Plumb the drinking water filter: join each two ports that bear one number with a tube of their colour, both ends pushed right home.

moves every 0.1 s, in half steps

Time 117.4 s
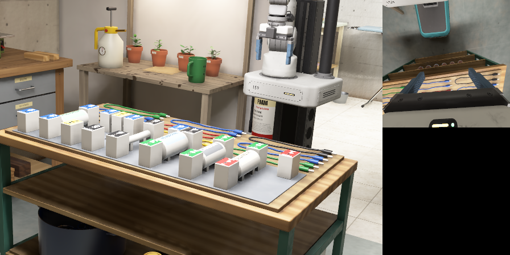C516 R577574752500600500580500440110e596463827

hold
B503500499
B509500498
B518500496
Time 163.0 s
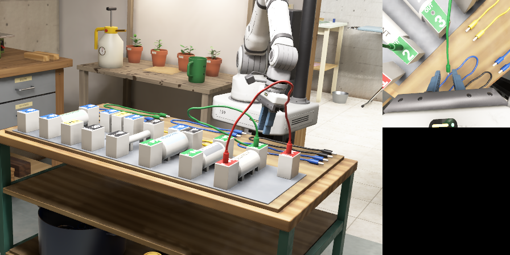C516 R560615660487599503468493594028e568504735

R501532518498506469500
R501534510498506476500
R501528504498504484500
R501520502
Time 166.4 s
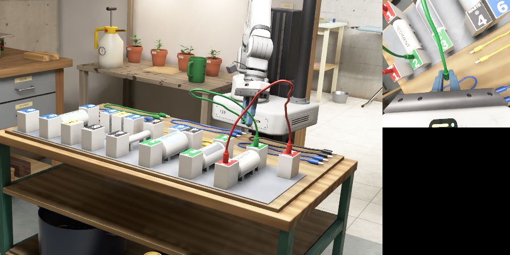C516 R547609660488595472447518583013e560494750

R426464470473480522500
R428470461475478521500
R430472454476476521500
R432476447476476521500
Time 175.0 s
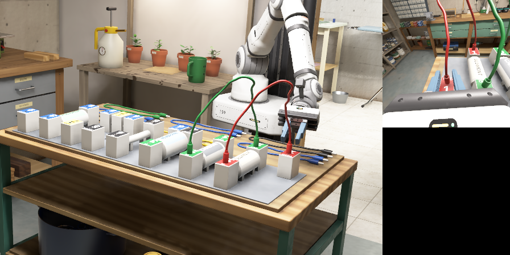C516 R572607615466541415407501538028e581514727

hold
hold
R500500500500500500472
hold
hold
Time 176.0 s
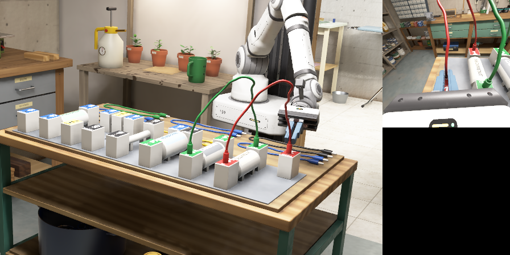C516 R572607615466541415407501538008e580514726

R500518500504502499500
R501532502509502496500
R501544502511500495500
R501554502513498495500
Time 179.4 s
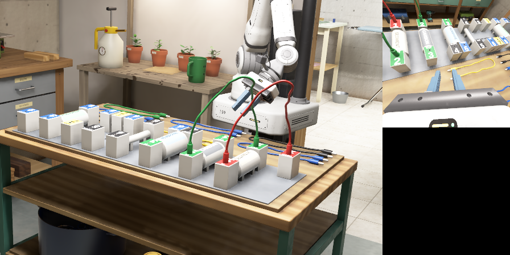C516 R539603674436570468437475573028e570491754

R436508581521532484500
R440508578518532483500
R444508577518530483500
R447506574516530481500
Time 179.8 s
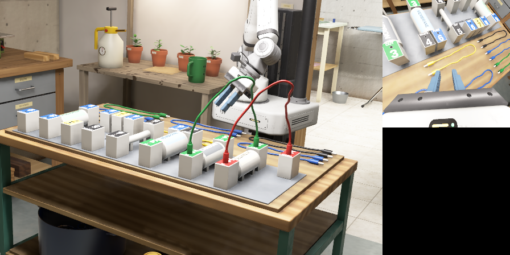C516 R527604691441580493451471582028e564489759

R448506570513532480500
R451506567511532479500
R453506564508530477500
R455508564507530478500
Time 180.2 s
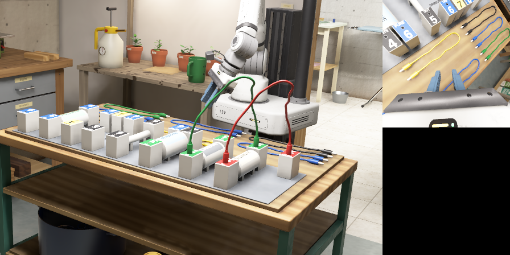C516 R516606705455588512466471589028e557488763

R456508559505532478500
R457508557502532477500
R459508556500530477500
R460508554498530478500
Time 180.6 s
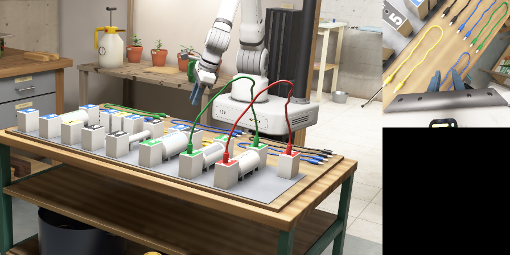C516 R506607718475594522483473595028e549487766

R462508551496530478500
R461508549494532477500
R461508549494532477500
R461508548492530479500
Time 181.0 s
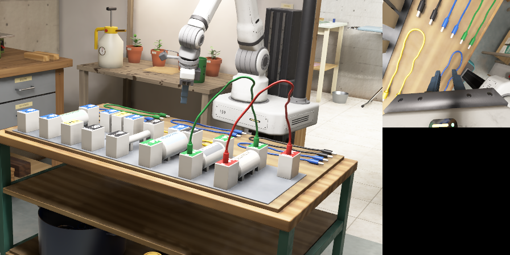C516 R498609728497598522501478598028e541488769

R462510545491530480500
R462510543487530481500
R460512544485530481500
R460512544485530481500
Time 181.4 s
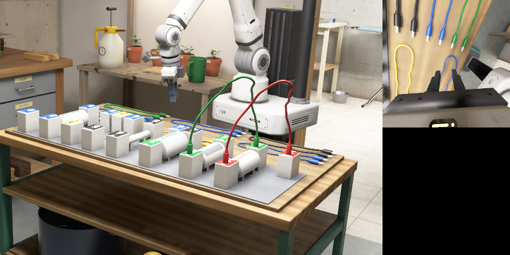C516 R491611736513598513518485597028e533489774

R461514541485530483500
R461516539483530484500
R463522539481528484500
R462528537481528484500
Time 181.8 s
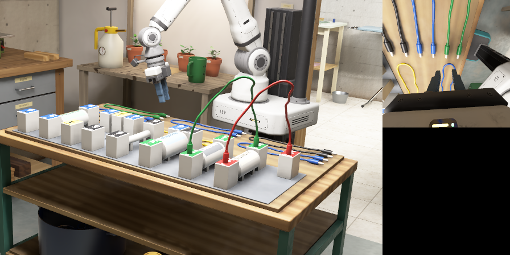C516 R481615746529596494540494591028e523492779

R468534529484524486500
R475538521487520489500
R485532514490514492500
R494520508
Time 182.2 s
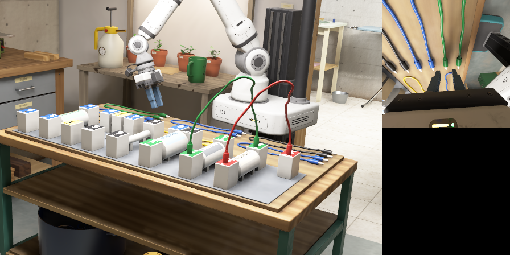C516 R476623751535591479553499585028e512497782

R499510502
hold
hold
hold
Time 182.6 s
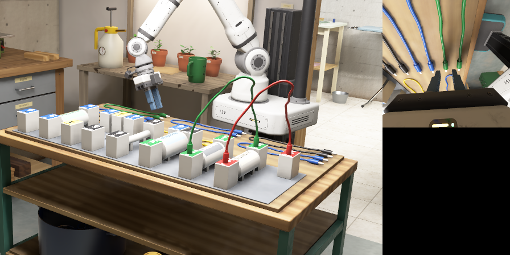C516 R476624751535591479553499585028e511498782

R502508499
R499518498
R499534498500502500500
R499542498501502502500
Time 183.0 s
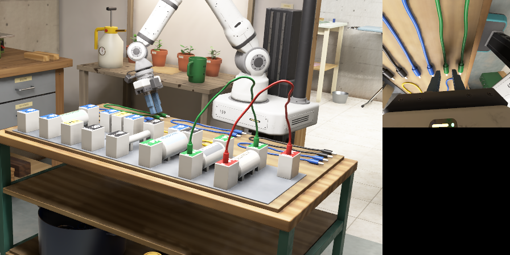C516 R476629751535591479554499584028e508500781

R500534500
R500520500
R500508500
hold
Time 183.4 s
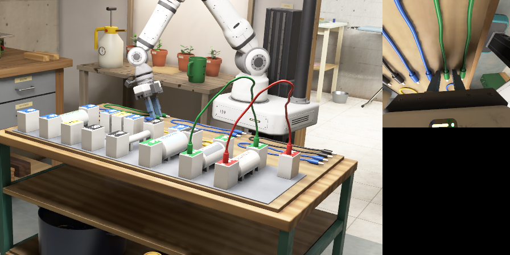C516 R476632751534591479554499584028e506502780

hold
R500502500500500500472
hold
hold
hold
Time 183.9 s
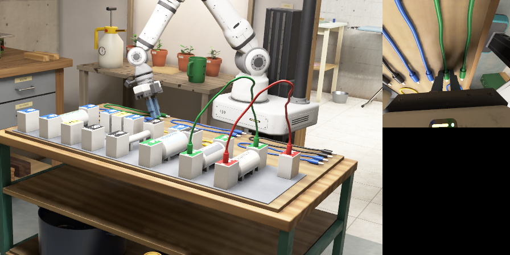C516 R475632751534591479554499584014e506502780

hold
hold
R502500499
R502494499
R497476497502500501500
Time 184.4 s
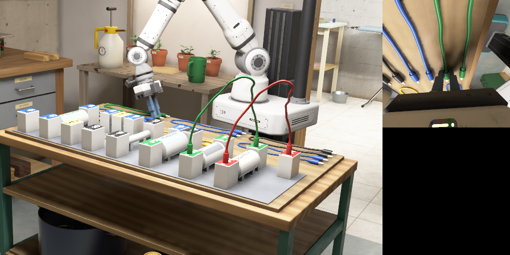C516 R476632751534591479554499584013e506502780

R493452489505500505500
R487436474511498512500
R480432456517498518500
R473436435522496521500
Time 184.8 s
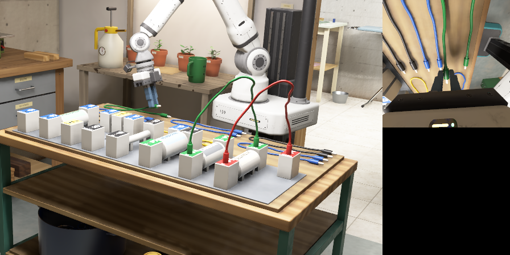C516 R472619744525596488553496584015e515496778

R473446420523494523500
R477456411525494523500
R483462405525494524500
R491468401523494525500
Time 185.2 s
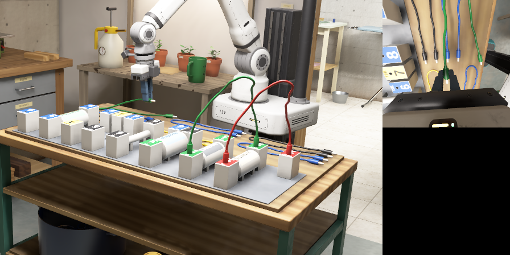C516 R468609724508599507550490586013e522495768

R499472401523494525500
R505474401523494525500
R513478401522492527500
R522480401520490530500
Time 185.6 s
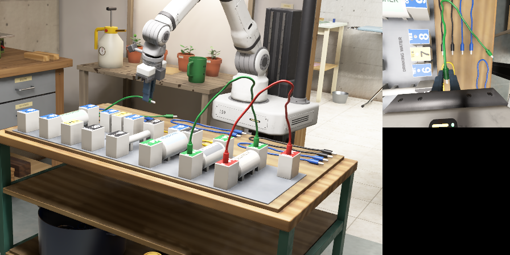C516 R470604703487596523548485586013e527500754

R531480405518488530500
R538482409516486529500
R543486412516484529500
R548488417514482529500
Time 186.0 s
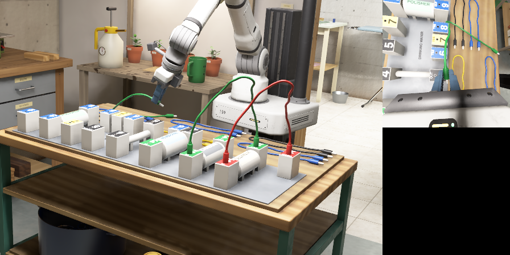C516 R478601684464588532542485589013e535505741

R554490422510480530500
R556490429508478531500
R557490433506476530500
R558494437503474528500
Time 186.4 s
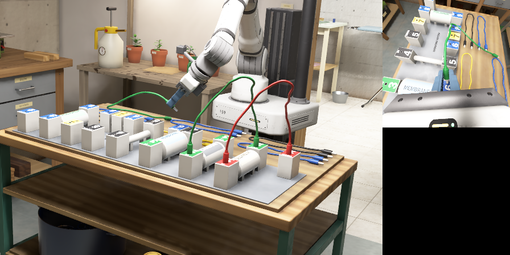C516 R490599669441575528529488595013e545509732

R561494441501474527500
R562496446500472525500
R562498451498472525500
R560500453496470524500
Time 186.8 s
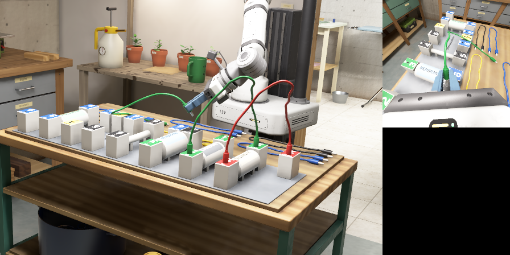C516 R503598657423562514511493599013e556511728

R563500455495470522500
R564502458493470520500
R564504460493468520500
R563508465492468519500
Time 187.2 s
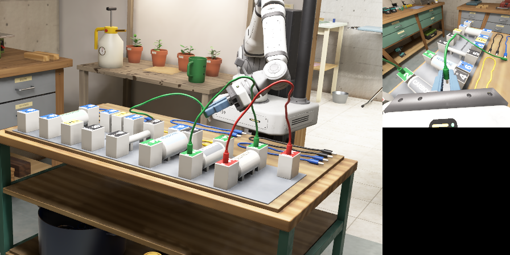C516 R517599649414550492489497599013e566512727

R560514468492468517500
R551522474493472514500
R541528481496478509500
R524528490497486505500
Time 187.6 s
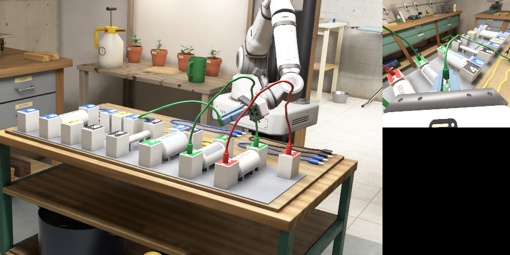C516 R527604644413542474471500596013e572513726

R511518495
R502508499
hold
hold
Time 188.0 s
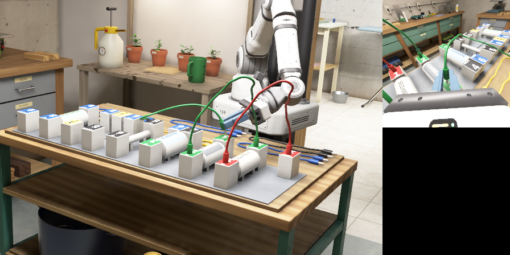C516 R528606643413541472470500595013e573515725

R500500500501500502500
R500500500
hold
hold
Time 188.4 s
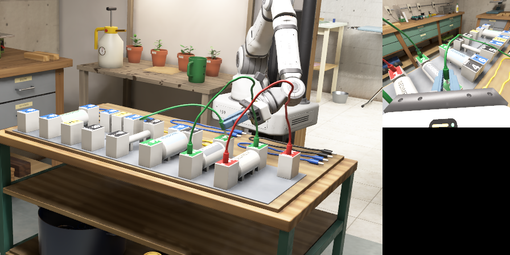C516 R528606643413541472470500595013e573515725

hold
R499500502499498502500
R497498503496492509500
R497498503492486517500
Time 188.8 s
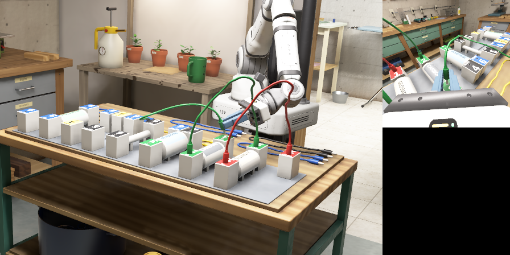C516 R528606644412537468466500594013e573515725

R498498501489482521500
R500498500488478526500
R502498499488478526500
R502498501488476526500
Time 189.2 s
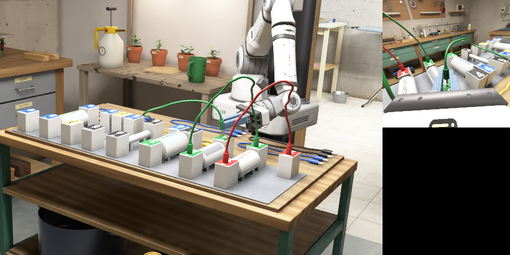C516 R528605644414518452452501588013e573517723

R502498501488478524500
R504500501487478522500
R504500501490484517500
R504500501494490510500
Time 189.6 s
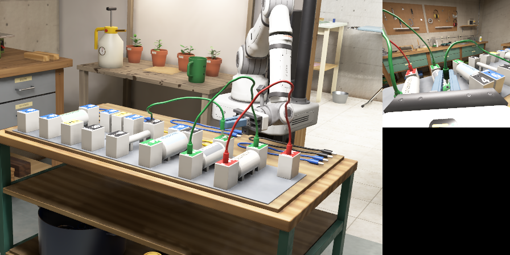C516 R528605644420502440440500580013e572520720

hold
R500500500501498502500
hold
R500500500500500500500
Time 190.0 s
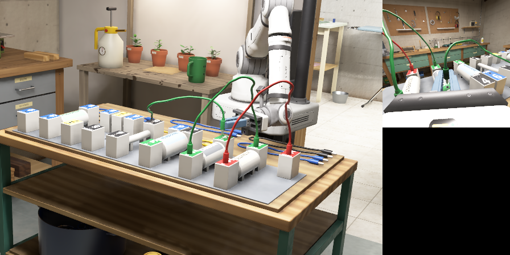C516 R529606644421501439439500579013e572521720

hold
R502502501
R501508502501500502500
R501514502
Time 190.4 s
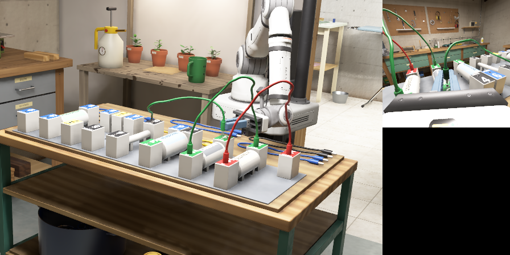C516 R529607644421501439439500579013e572521720

R500518500501500502500
R500520500
R500522500
R500522500
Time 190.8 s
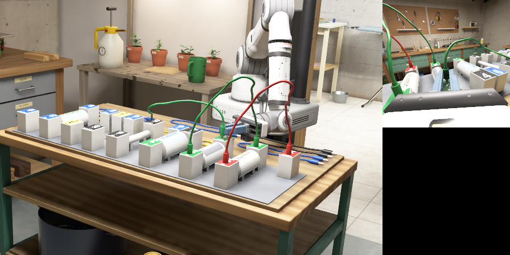C516 R529610644421499439439500579013e573525717

R501522502503500497500
R500522500
R501522502505500495500
R500518500
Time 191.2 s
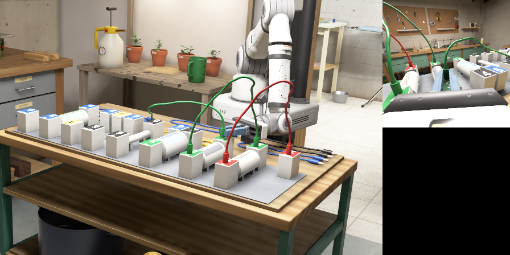C516 R529611644421499439439500579013e573526716

R500510500503500497500
R501506502
hold
hold
R501502502502500499500
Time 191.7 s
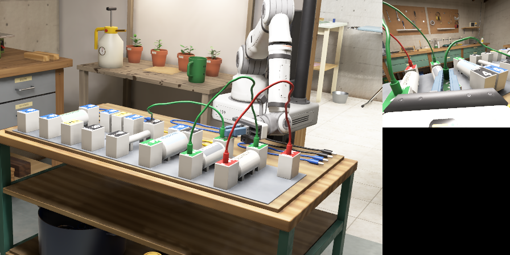C516 R529612644421499439439500579013e573526716

R501500502502500499510
R501498502502500499509
hold
hold
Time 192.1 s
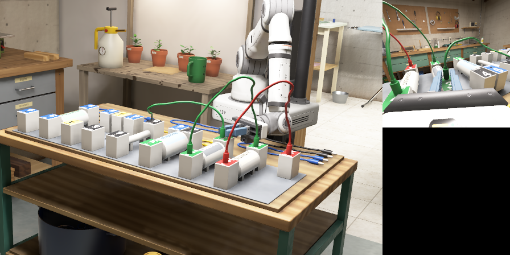C516 R529611644421500439439499579022e573525717

R499498498503500497500
R495490497509502487500
R491480496517504477500
R493472498521502472500
